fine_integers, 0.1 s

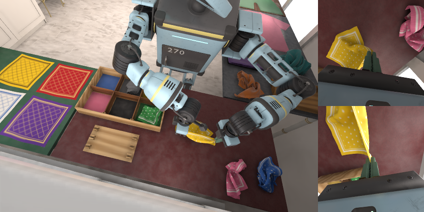R 497 54 126, 0 1 -100, 100 -2 0, 2. L 497 254 121, 1 0 -100, 93 37 1, 2. Base. Camera 785 -43 793, -51 -4 -86, -22 97 9
49661,5439,12575,-22318,-21938,-138,172,49650,25359,12120,17640,25867,147,189,0,0,0

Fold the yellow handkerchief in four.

47942,5495,15275,-22231,-22045,-105,0,47835,25214,14720,16090,26998,81,0,4,-1,0
